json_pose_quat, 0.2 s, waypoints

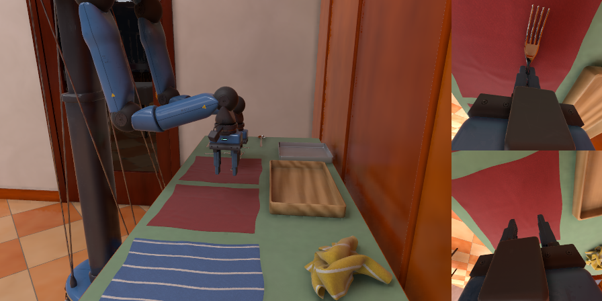R 460 -222 109, 0 0 -100, 100 -8 0, 45. L 454 85 43, 0 0 -100, 100 -7 0, 7. Base. Camera 597 -1183 468, -14 95 -29, 99 14 -1
{"right": {"position": [0.460, -0.222, 0.109], "rotation": [0.001, 0.735, 0.678, 0.000], "gripper": 0.045}, "left": {"position": [0.454, 0.085, 0.043], "rotation": [0.002, -0.730, -0.683, -0.001], "gripper": 0.007}, "base": [0.000, 0.000, 0.000]}

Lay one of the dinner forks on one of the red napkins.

{"left": {"position": [0.454, 0.077, 0.027], "rotation": [-0.002, -0.710, -0.704, 0.001], "gripper": 0.005}}
